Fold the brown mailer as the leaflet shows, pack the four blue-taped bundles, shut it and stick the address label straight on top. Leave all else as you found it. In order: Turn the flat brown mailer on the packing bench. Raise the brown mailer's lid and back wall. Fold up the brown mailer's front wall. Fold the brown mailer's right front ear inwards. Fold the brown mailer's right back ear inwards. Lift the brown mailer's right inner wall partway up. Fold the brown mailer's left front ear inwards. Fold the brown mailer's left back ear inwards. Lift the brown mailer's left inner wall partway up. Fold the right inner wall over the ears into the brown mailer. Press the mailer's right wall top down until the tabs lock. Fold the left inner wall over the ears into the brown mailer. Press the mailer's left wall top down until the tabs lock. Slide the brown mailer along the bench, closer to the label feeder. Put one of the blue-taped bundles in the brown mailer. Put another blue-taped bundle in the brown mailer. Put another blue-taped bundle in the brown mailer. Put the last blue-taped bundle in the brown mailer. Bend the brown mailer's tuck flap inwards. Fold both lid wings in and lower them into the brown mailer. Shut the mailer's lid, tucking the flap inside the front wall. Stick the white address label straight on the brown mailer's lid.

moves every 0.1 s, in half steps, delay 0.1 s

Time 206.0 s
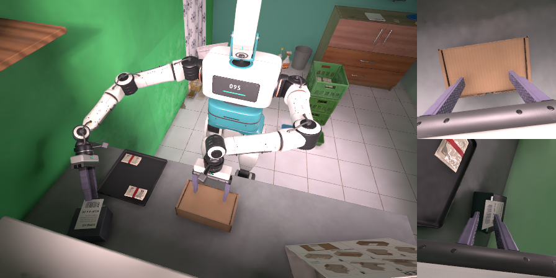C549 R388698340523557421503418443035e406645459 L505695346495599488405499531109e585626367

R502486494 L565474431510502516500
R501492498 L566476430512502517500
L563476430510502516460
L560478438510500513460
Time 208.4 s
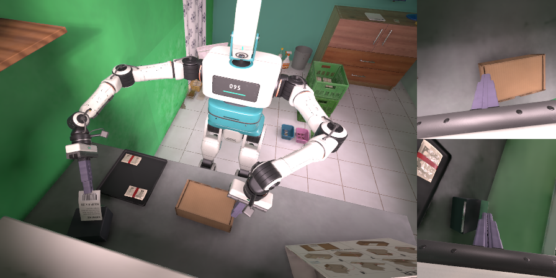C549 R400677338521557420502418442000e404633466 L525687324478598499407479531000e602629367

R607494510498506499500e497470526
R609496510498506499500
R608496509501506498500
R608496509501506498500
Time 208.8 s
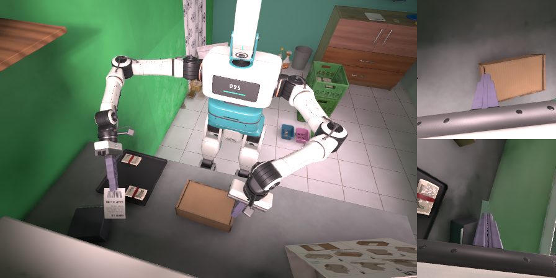C549 R423675340517556419500418443000e404626469 L525687324478598499407479531000e602629367

R608498509501506498500
R608500509501508498500
R606502508500510500500
R605502509500512500500
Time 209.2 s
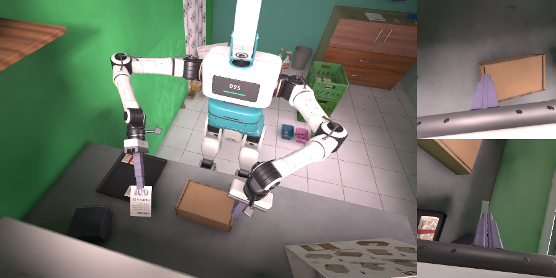C549 R447675342512557419497418442000e406624462 L525687324478598499407479531000e602629367

R605502509498514499500
R605504506498516499500e532496418
R606504508501514498500
R605504509501514498500
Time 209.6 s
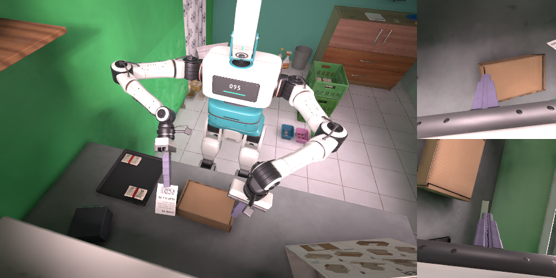C549 R471676344503556418491418443000e413624444 L525687324478598499407479531000e602629367

R605506509500514500500
R605506509500514500500e585496399
R598504509500514500500e592494410
R559502506
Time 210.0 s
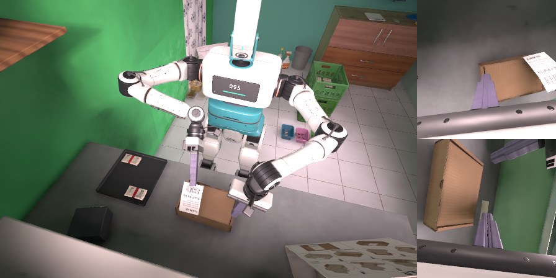C549 R494677346495557418484418445000e430623423 L525687324478598499407479531000e602629367

R519502502500502500500
hold
L500500500
R500500500500500500500
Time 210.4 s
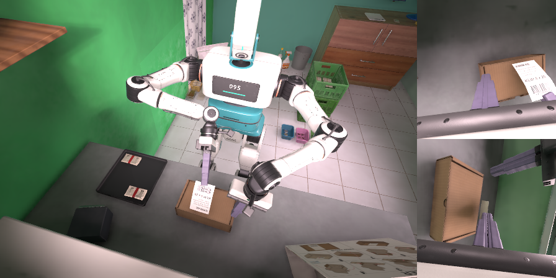C549 R499677347493557418483418445000e433623421 L525687324478598499407479531000e602629367

hold
R502508501 L482500506503500500500
R502520504 L454500517
R501526506 L432502525
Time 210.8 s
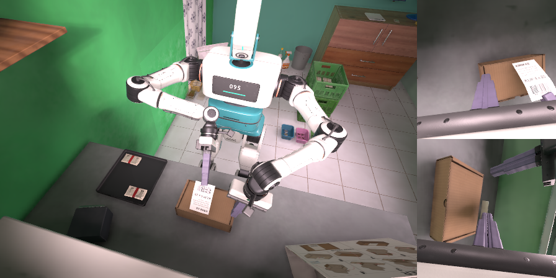C549 R499678347493557418483418445000e433625420 L523687325478598501407479530000e598629367

R501526511 L426502526501500498500
R506526515 L429502525
R505526517 L429500525503500500500
R503526515 L429500525
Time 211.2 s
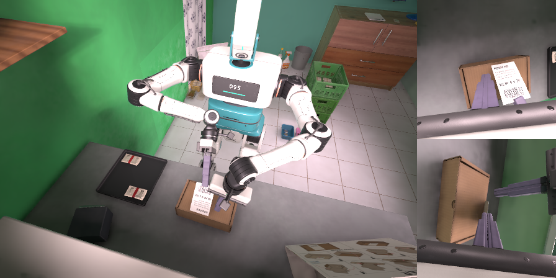C549 R500684350493557418483418445000e433628420 L507687331479598502407479530000e584628367

R504524514 L426500526
R504526511 L444510519500500500500
R503530510 L475526509
R502530507 L496540502
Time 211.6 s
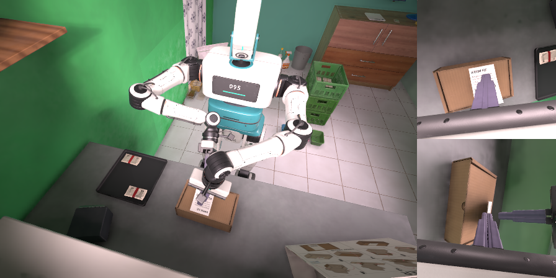C549 R501690353493557418483418445000e434632419 L493689336479598503407480530000e573630369

R503528505e507512495 L500542500
R500522503 L500540500
L501534498
R500504500 L501524498
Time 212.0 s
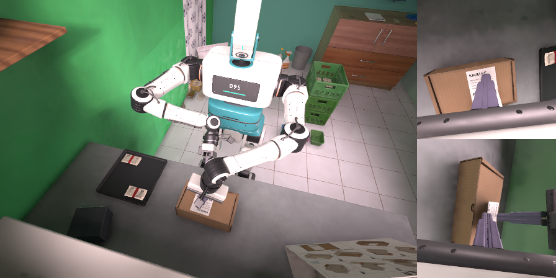C549 R501695354493556418483418445000e435634418 L493698336479598503407479530000e574634369

hold
L500498503
L502486507
L509482525
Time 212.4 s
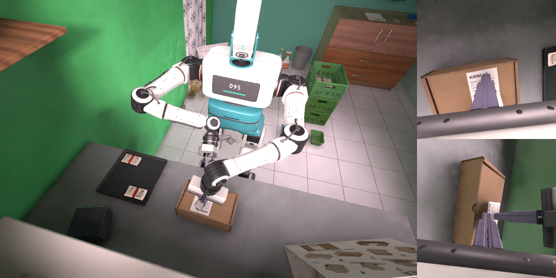C549 R501696354493557418483418445000e435635418 L493699336479598503407479530000e575634369

L517488549
L517504549
L509520525
R500500500500500500513 L501522506
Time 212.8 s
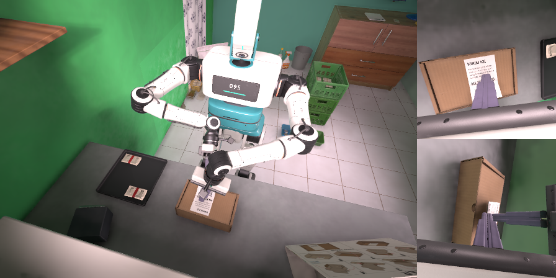C549 R501695354492557418483418445000e435634418 L496698344479598502407479530000e582633367

hold
hold
hold
hold
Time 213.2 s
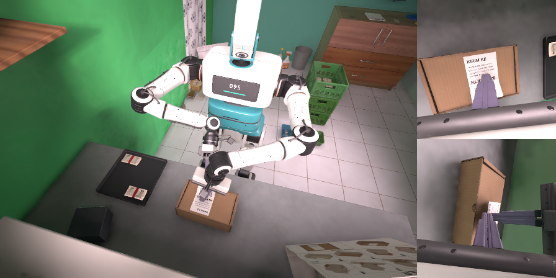C549 R501695353492557418483418445012e435634418 L496699345479598503407479530000e582634367

L498504499
hold
hold
R501498506
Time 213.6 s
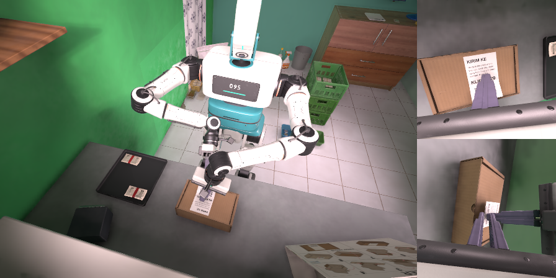C549 R501695354493556418483418445013e435634418 L496700345479598503407479530000e582634367

R500490516
R500480528 L499494502
R502470540 L499478502
R503462541 L505466517
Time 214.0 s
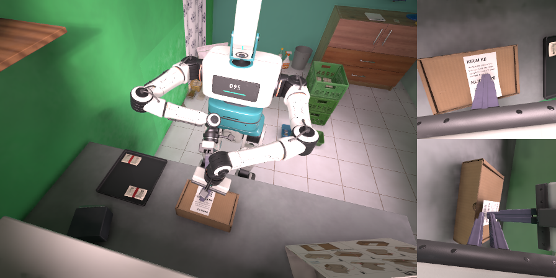C549 R501692358493557418483418445013e434633419 L496699345479598503407479530000e582633367

R503454535 L515468545
R502450527 L516488551
R498444519 L509514530
R499456512e494468508 L504530511
